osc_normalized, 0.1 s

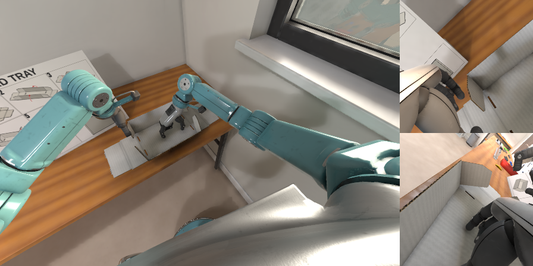R 532 -51 16, 0 0 -100, -15 99 0, 48, tips 17 3 124, 15 90 125, 6 44 74. L 533 107 107, -24 -8 -97, -92 -29 25, 32, tips 16 -14 113, 15 -79 111, 6 -43 74. Base. Camera 151 -27 526, 53 -21 -82, -37 -93 0

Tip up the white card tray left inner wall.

[0.000, 0.000, 0.000, 0.000, 0.000, 0.000, 0.06, 0.001, 0.008, -0.001, 0.000, 0.000, 0.000, 0.000, 0.000, 0.000, -0.074, 0.113, -0.022, 0.007, -0.001, 0.104, 0.53, 0.000, 0.002, -0.022, 0.000, -0.002, -0.019, 0.000, 0.000, 0.000, 0.000, 0.000, 0.000]
